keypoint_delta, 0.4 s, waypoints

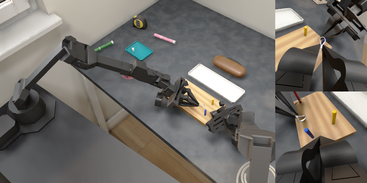R 182 1072 745, -38 66 65, 86 -2 52, 0. L 119 1034 773, 78 54 -31, -29 -12 -95, 5. Camera 1100, -8 77 64, 99 11 0

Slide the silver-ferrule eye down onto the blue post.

R500500500500500500500500500 L506499493501503504498501494
